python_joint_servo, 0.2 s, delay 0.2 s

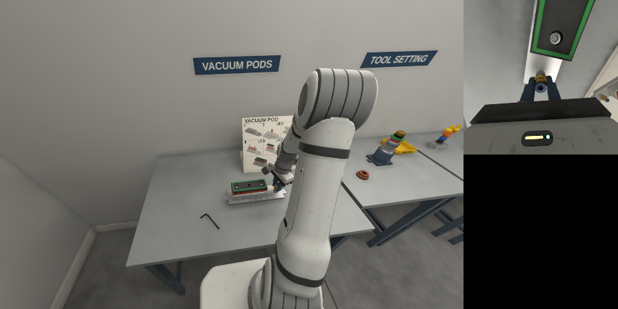R joints 21 24 125 0 31 -128, 453 -148 51, 0 0 -100, 96 29 0, 23. Torso joints 513. Base. Camera 6 138 691, 74 -11 -67, -15 -99 0
arm.servo_j([0.360, 0.423, 2.179, 0.000, 0.543, -2.228])
arm.gripper.move(0.023)
torso.move(0.513)
base.move(0.000, 0.000, 0.000)

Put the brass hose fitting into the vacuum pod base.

arm.servo_j([0.360, 0.433, 2.178, 0.003, 0.534, -1.952])
arm.gripper.move(0.000)
